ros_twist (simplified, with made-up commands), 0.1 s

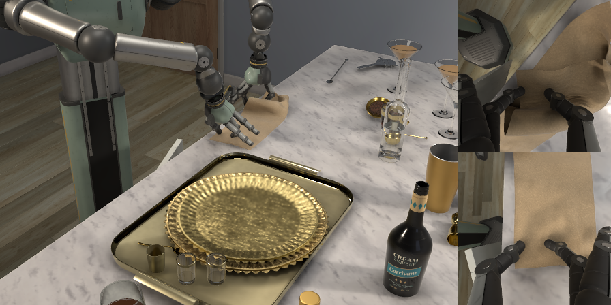R 398 299 18, -24 35 -91, 82 57 0, 31, tips 0 -25 145, 23 101 130, 0 24 147, -23 101 130. L 267 490 20, 0 -1 -100, 39 92 -1, 31, tips 0 25 145, 23 -100 131, 0 -24 147, -23 -103 129. Camera 1801 -417 861, -77 40 -50, 46 89 0

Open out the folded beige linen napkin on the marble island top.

right_twist: {linear: {x: -0.005, y: -0.004, z: -0.013}, angular: {x: 0.00, y: 0.00, z: 0.00}}
right_gripper: {position: 0.032}
right_thumb: {thumb_x: 0.000, thumb_y: 0.000, thumb_z: 0.000}
right_index: {index_x: 0.000, index_y: 0.000, index_z: 0.000}
right_middle: {middle_x: 0.000, middle_y: 0.000, middle_z: 0.000}
right_ring: {ring_x: 0.000, ring_y: 0.000, ring_z: 0.000}
left_twist: {linear: {x: -0.003, y: -0.005, z: -0.019}, angular: {x: 0.01, y: 0.00, z: 0.05}}
left_gripper: {position: 0.032}
left_thumb: {thumb_x: 0.000, thumb_y: 0.000, thumb_z: 0.000}
left_index: {index_x: 0.000, index_y: 0.000, index_z: 0.000}
left_middle: {middle_x: 0.000, middle_y: 0.000, middle_z: 0.000}
left_ring: {ring_x: 0.000, ring_y: 0.000, ring_z: 0.000}
